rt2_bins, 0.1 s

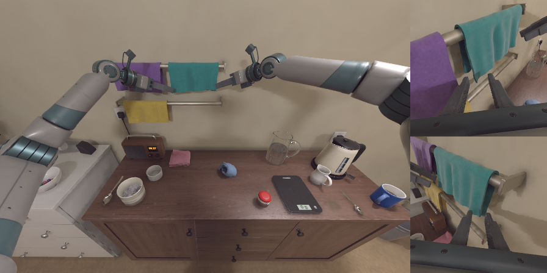R 849 -77 619, 67 62 -42, 68 -73 0, 30. L 843 188 603, 66 -62 -42, -68 -73 0, 45. Base. Head 0 35. Camera 145 0 802, 82 0 -58, 0 -100 0

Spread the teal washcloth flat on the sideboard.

0 132 132 126 128 128 128 195 132 125 125 128 128 129 175 128 128 128 128 128
